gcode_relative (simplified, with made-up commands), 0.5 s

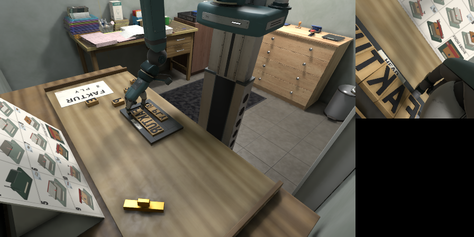R 502 -93 44, -1 -13 -99, 100 -6 0, 31, tips 14 13 125, 15 74 126, 7 45 64. Camera 894 470 534, -60 -51 -62, -67 74 4

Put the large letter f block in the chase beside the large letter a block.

G91 G1 X-0.2 Y0.0 Z1.6 A0.0 B0.0 C0.0 S34.7
M100 (thumb) -0.7 -11.3 0.1
M100 (index) -0.8 10.3 0.9
